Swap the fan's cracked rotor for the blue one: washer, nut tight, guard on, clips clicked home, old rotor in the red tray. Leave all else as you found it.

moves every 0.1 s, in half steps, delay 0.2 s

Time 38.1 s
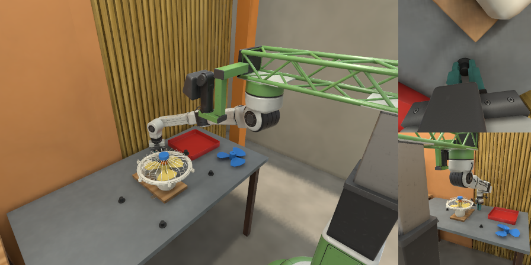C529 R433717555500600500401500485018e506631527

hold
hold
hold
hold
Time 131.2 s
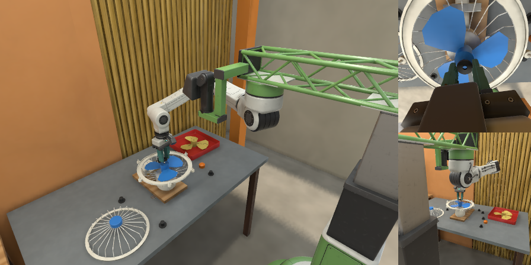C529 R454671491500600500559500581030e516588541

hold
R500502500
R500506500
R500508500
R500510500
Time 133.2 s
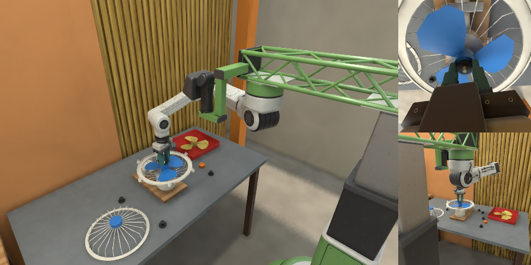C529 R454677491500600500559500581030e515592541

hold
hold
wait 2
R500466500500500500512
R507438507
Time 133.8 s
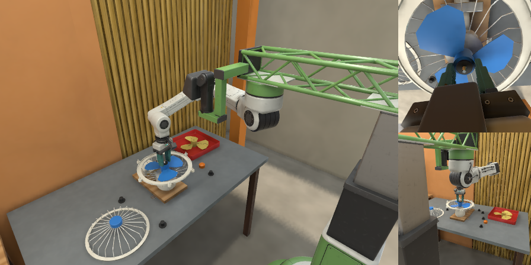C529 R455677491500600500559500581040e515592541

R535450533500504500500
R565482562500508500500
R579500579500510500500
R581506581500510500500
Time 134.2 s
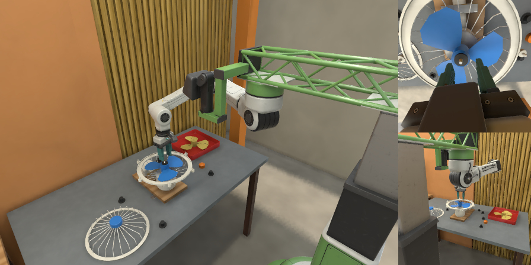C529 R459668496500600500561500580052e525585545

R581510581499508499500
R582510579499508499500
R581514578500510500500
R578520578501510499500
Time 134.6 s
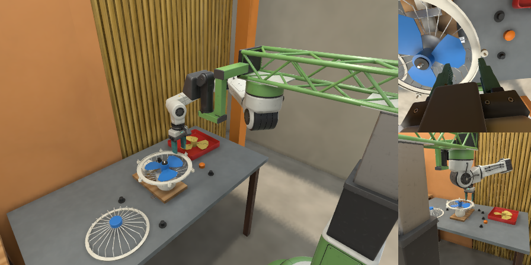C529 R477669513500600500566500575052e548585551

R575536575501508499500
R568554568500508500500
R557574557500510500500
R545590545500510500500
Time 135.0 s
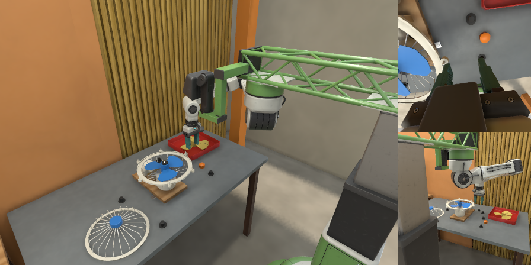C529 R493676529500600500570500571052e568587552

R533602530500508500500
R521604521501508499500
R511598511501508499500
R504584504501508501500
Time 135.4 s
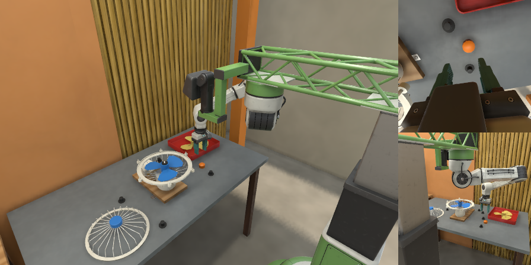C529 R502696538500600499575500566052e573600552

R501548501e499542496
R500516500e500520497
R500500500500500500500
hold
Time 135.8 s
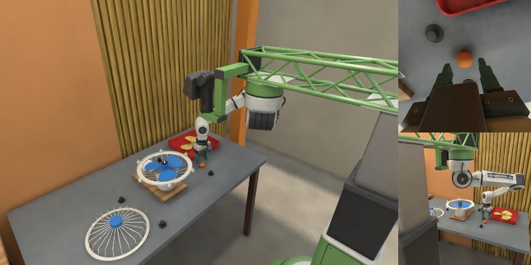C529 R503710539500600500578500563052e573609551

hold
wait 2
R500496500
hold
hold
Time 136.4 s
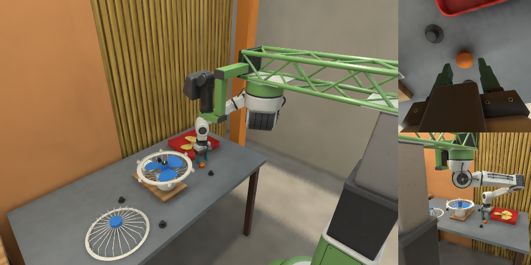C529 R503710539500600500578500563052e572609551

hold
R500512500
R500524500
R500528500
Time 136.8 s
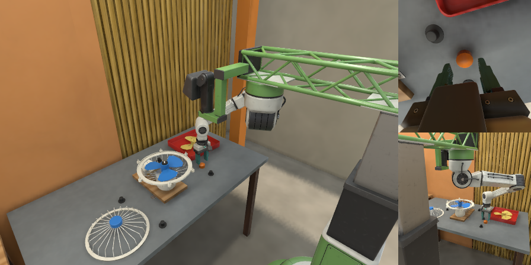C529 R503710539500600500578500563052e572609551

R500526500
R500528500
R499526501
R499516501
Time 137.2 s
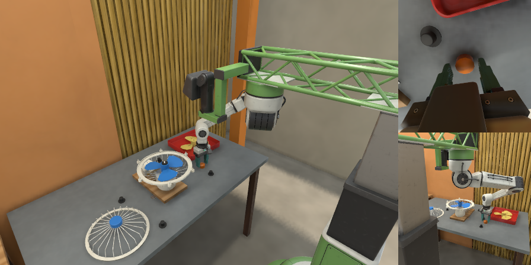C529 R503717539500600500578500563052e571613551

hold
hold
R501498499500500500460
R501498499500500500460
R500498500500500500460
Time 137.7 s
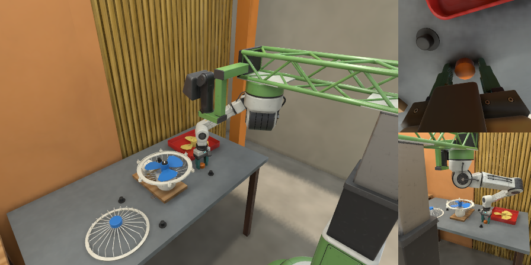C529 R502719539500600500578500563052e570614551

R500500500
R500500500500500500460
R500500500500500500460
R500500500500500500490
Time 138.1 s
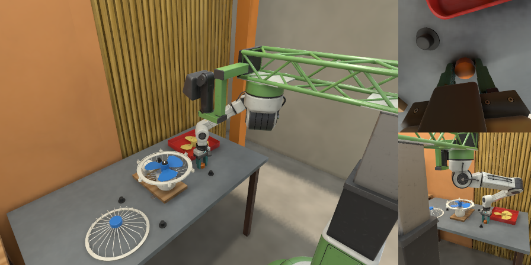C529 R503719539500600500578500563036e570614551

R500500500500500500490
R500500500500500500490
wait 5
R500464500500496500500
R499428499500490500500
R494402494500478500500
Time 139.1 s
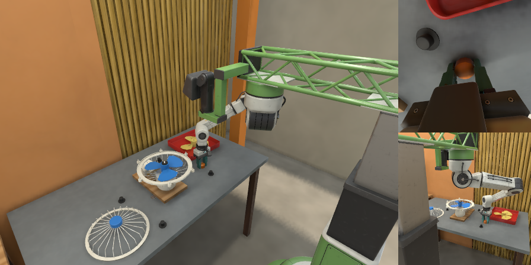C529 R502716539500600500577500564036e571613551

R490394487500470500500
R479392479500466500500e494432506
R469396469499466499500
R458404458499466499500
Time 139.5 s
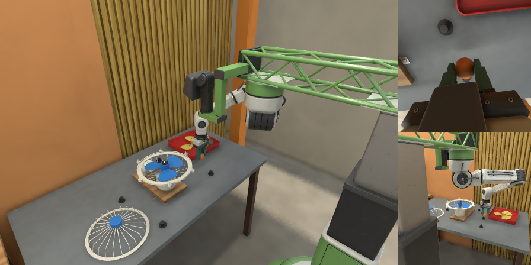C529 R500694537500600500563500577036e572597552

R449412449500464500500
R439426439500464500500
R432438432500466500500
R428448428500466500500
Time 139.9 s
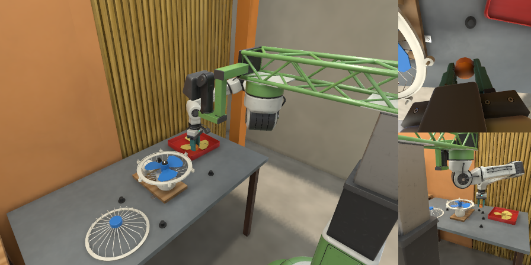C529 R489676526500600500541500591036e561586552

R426452426500464500500
R426452426500466500500
R425454425500466500500
R425454425500466500500
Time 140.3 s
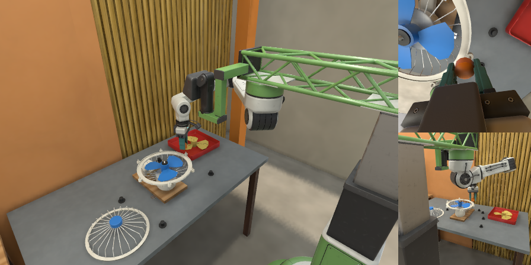C529 R474665511500600500516500599036e542582550

R426460426499466501500
R435478432499468501500
R443504443500474500500
R466536466500484500500
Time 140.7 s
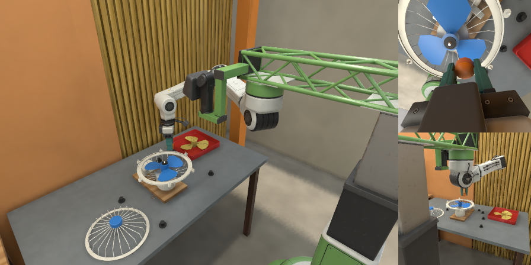C529 R459657495500600500492500600036e523580543

R489560489
R500560500
R500546500
R501524499
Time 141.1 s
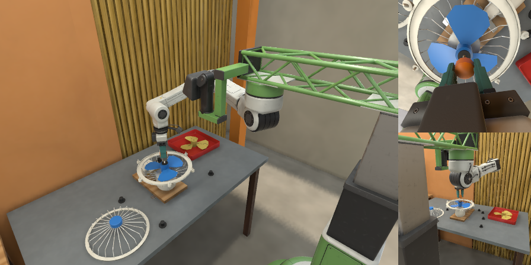C529 R454667491500600500484500599036e516587541

hold
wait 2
R500500500
R500504500
R500508500
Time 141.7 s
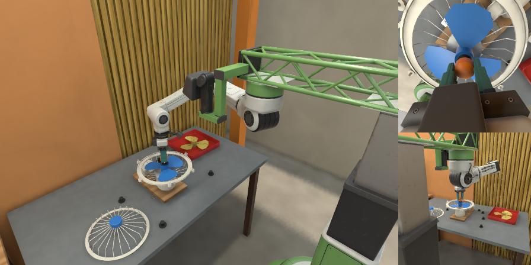C529 R454671491500600500485500599036e516589541

R500508500
R500508500
R501508501
R500498500
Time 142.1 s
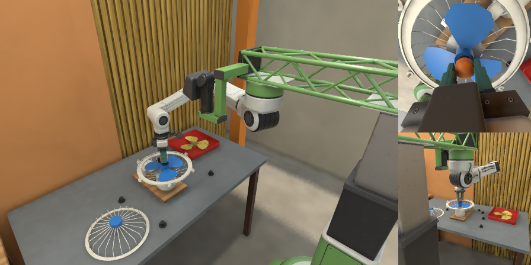C529 R454672491500600500485500599036e515590541

hold
hold
hold
hold
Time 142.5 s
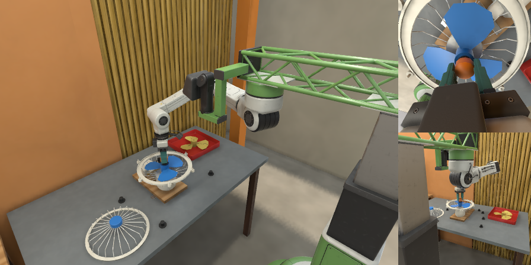C529 R454672491500600500485500599036e515589541

hold
R501502504
R503502506
R499502501
R496504499
R500504500
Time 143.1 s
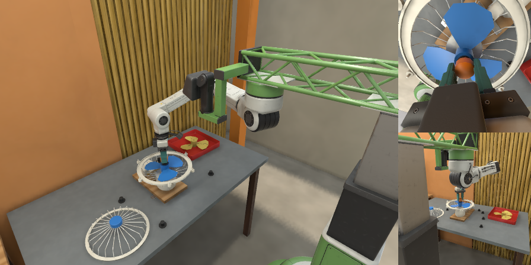C529 R454672491500600499484501599036e516590541

R506502503
R501502504
R494502506
R496500504
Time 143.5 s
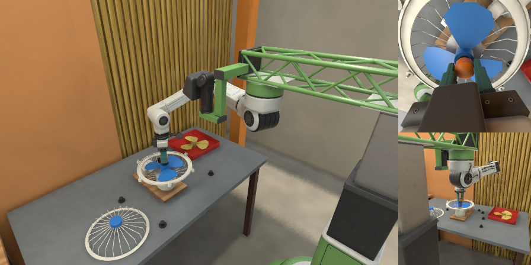C529 R454672491500600499485500599036e516590541

R499500501
R500500503
hold
hold
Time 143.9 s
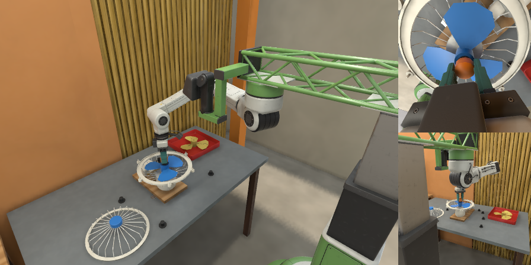C529 R454673491501600500484501599036e515590541

hold
R500504503
R500506503
R500508503
hold
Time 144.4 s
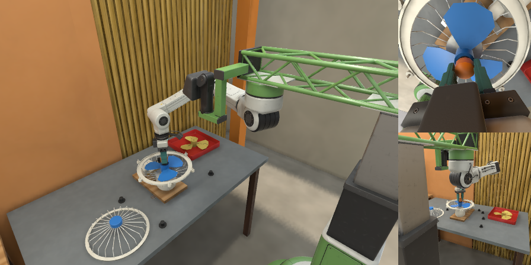C529 R454673491500600499484501599036e515590541

R500500500500500500500
R500500503
hold
hold
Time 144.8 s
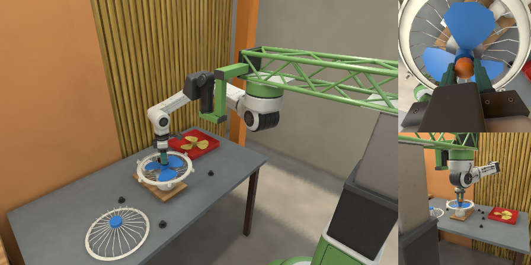C529 R454674491500600499485501599036e515590541

hold
hold
R500500503501500501500
R499502504
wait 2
R499502504501544501500
R500502503500590500500
R499502504500608500500
R499502504500610500500
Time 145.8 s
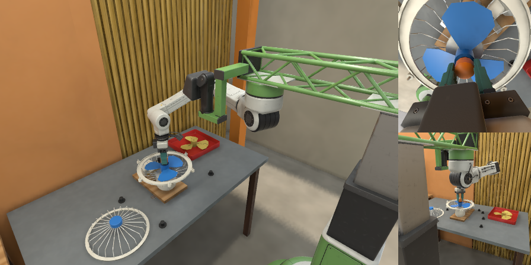C529 R454674491500600500505500600036e515590541

R499502504501610499500
R499502504501612499500
R499502504500612500500
R500502506501610499500
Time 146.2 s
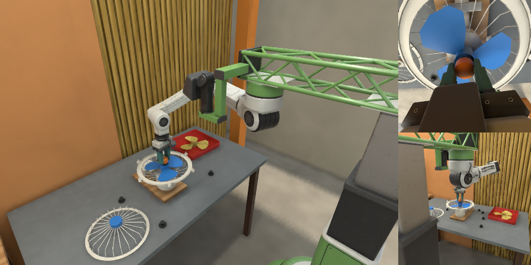C529 R454674491500600500575500566036e515589541

R500502506501610499500
R500502506501612499500
R501502504501612499500
R501502504500610500500
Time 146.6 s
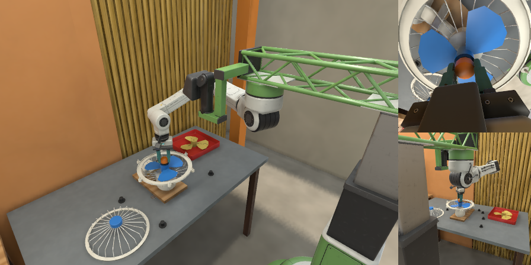C529 R454674491500600500600500492036e515588540

R501502504499610499500
R501502504500610497500
R501502504499610499500
R501502504499612499500
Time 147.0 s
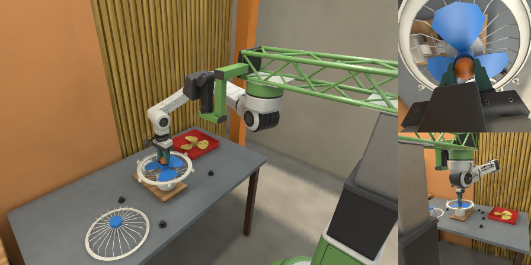C529 R454674491499600500564500423036e514586540

R501502504499612499500
R501502504499610499500
R501502504499610499500
R501502504499610499500
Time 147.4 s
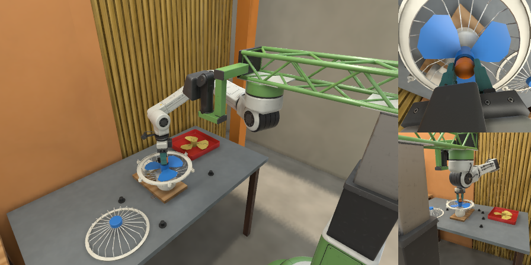C529 R454674491500600500489500401036e514584539

R500502503500612500500
R500502503500612500500
R500502503500610500500
R501502504500610500500
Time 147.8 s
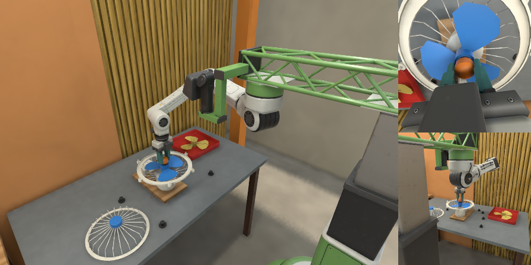C529 R454674491500600500421500439036e513582538

R500502503500610500500
R500502503500610500500
R500502503500612500500
R500502503500604500500
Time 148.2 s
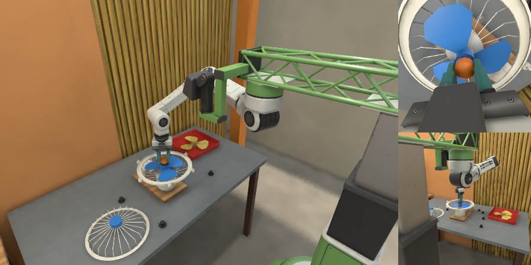C529 R454674491500600500401500513036e512580538

R500502503500566500500
R500502503500526500500
hold
hold
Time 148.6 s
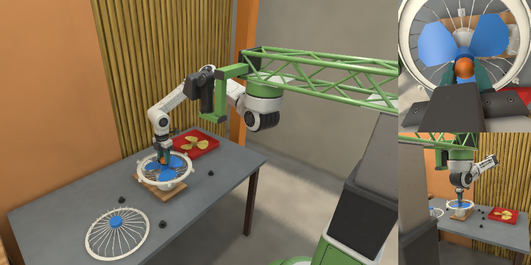C529 R454674491500600500425500566036e512578537

R500500500
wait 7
R500500500500500500511
hold
hold
hold
